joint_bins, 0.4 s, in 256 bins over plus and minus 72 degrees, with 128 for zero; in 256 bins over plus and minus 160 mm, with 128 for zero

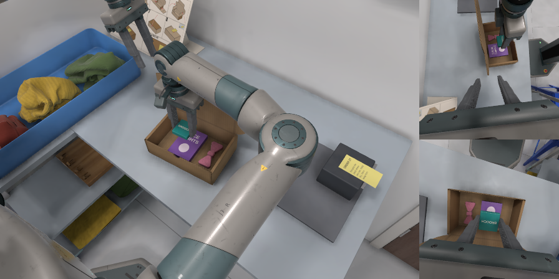R joints 100 13 -91 94 -81 91 -101, 578 26 119, 0 -1 -100, -3 100 -1, 53. L joints 127 36 -122 82 -46 76 -53, 661 210 252, 0 -31 -95, -100 -3 1, 50. Torso joints 564. Base. Camera 157 -362 828, 49 34 -81, 54 -84 -3

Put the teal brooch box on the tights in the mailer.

128 128 128 128 128 128 128 86 128 128 128 128 128 128 128 100 128 128 128 128
